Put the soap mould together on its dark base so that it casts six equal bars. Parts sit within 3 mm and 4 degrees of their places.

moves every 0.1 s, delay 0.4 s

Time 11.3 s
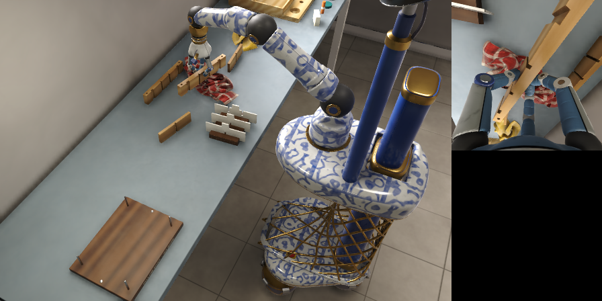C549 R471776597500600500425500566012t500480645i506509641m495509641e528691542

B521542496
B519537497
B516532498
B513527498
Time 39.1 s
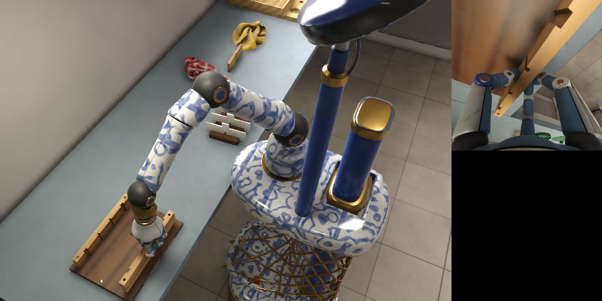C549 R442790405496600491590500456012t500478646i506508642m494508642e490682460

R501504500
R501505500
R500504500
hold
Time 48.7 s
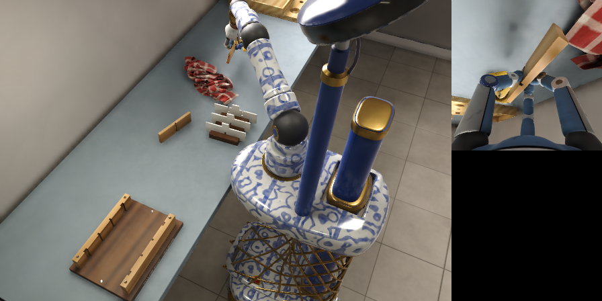C549 R507783653492594532407482531006t500486645i505507643m495507642e523703552

R477500438498492498500
R477501438498491498500
R477500438499490498500
R477500437499490498500
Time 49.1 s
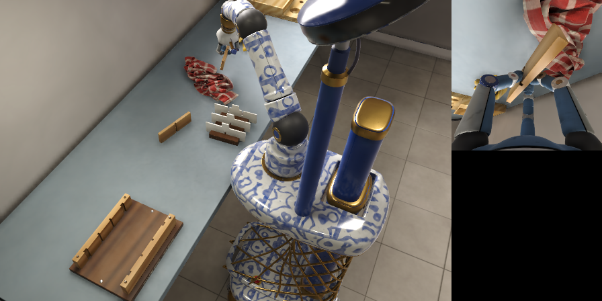C549 R498773627491595531403484520006t500486645i505507643m495507642e519681534

R477500438499490498500
R477500438499489497500e499486465
R477500438499489497500
R477500438499489498500
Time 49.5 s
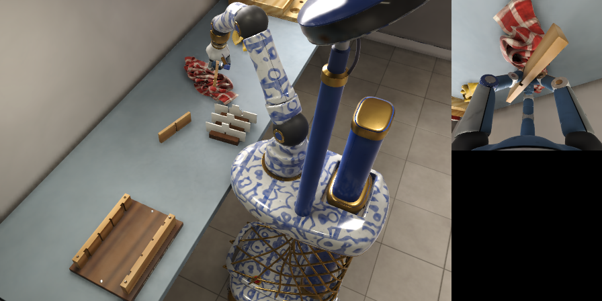C549 R487774600490595529401487507005t500486645i505507643m495507642e518670518

R478500439499489498500
R477500439499489498500
R477500439499489498500
R477500439499488498500
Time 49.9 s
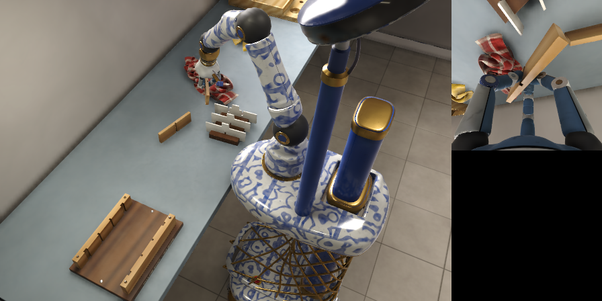C549 R477774573488595527401490492005t500486645i505507643m495507642e519663502

R478499439499488498500
R477499440500488498500
R477500440500489498500
R477500439500489499500
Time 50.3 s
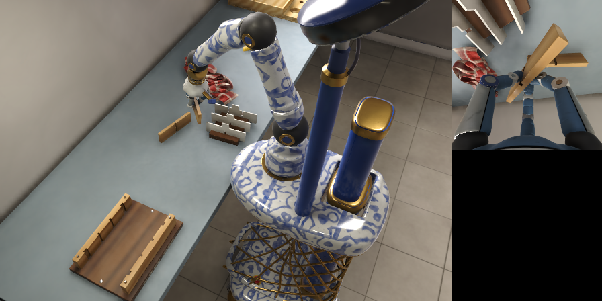C549 R467774546486596525403493476005t500486645i505507643m495507642e521659491

R478500439500488499500
R478500440499488499500
R477500440499489499500
R477499440500489499500
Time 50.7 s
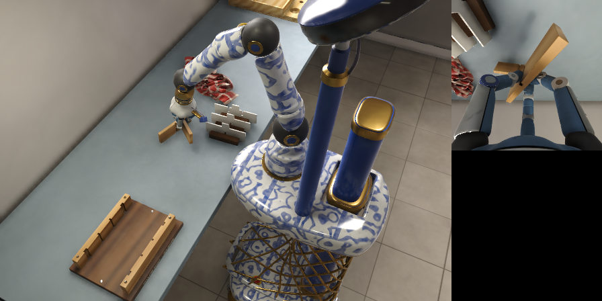C549 R457774520485596523409496459005t500486645i505507643m495507642e522658483

R477499439500489499500e486508478
R477500439500489499500
R477500439500489500500
R477500439500490500500
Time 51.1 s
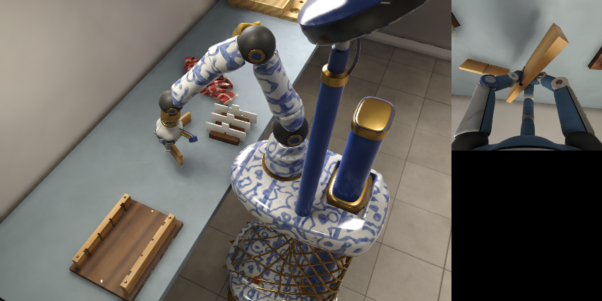C549 R447774493483596520417497444005t500486645i505507643m495507642e519660476

R477500439500490500500
R477500439500490500500
R477499440500491500500
R477500440500492500500
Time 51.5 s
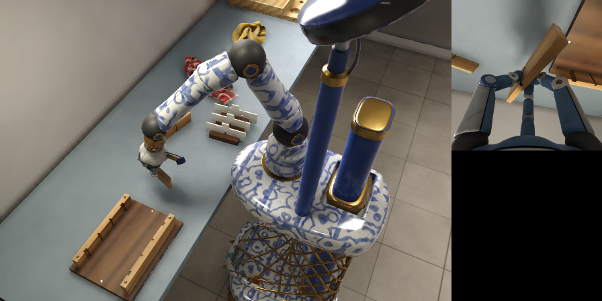C549 R437774467482597519427499432005t500486645i505507643m495507642e512664466

R477501439500492500500
R477502440500492500500
R478504442500493500500
R479507445500494500500
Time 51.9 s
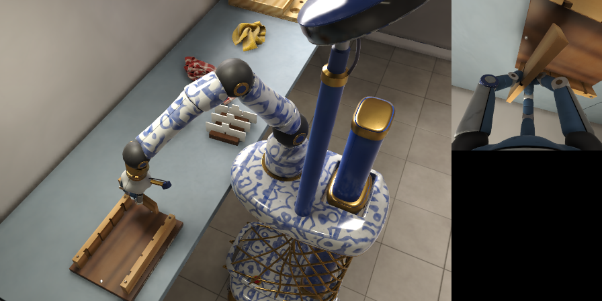C549 R427774440480597517437501422005t500486645i505507643m495507642e504671456

R482509453499495501500
R485509463499496501500
R489506475
R493504484500499501500
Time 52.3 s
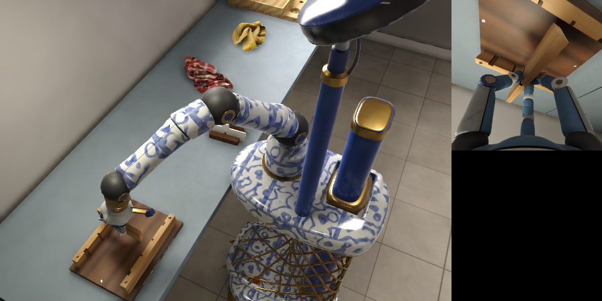C549 R418774417480597516445502416005t500486645i505507643m495507642e494685444

R496501491
R498500496
hold
hold
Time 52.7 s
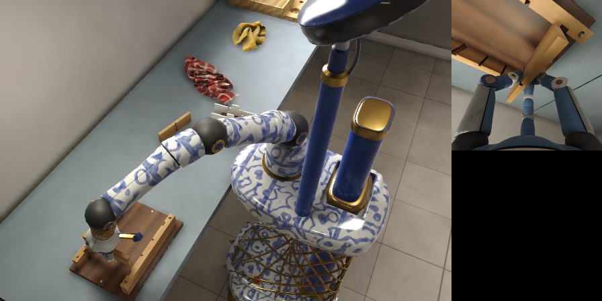C549 R411778397479597514451502413005t500486645i505507643m495507642e488701435

hold
R500501500499499500500
R500503499499498501500
R500504499499498501500
